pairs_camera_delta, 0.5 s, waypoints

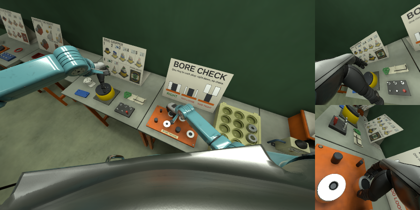R 96 61 800, 3 51 86, -44 -76 47, 44, tips 16 16 125, 22 74 125, 4 75 126. L -258 -117 565, 0 53 85, 11 84 -53, 96, tips 15 12 123, 21 -106 124, 4 -106 125. Base. Camera 1623, 0 -53 -85

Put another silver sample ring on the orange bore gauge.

R: position x=+1 y=+1 z=+1 grip=+14 thumb thumb_x=+0 thumb_y=-7 thumb_z=+0 index index_x=+0 index_y=+9 index_z=+0 middle middle_x=+0 middle_y=+8 middle_z=+0 | L: position x=+0 y=+0 z=+0 | base forward=+0 left=+0 turn_left=+0.0
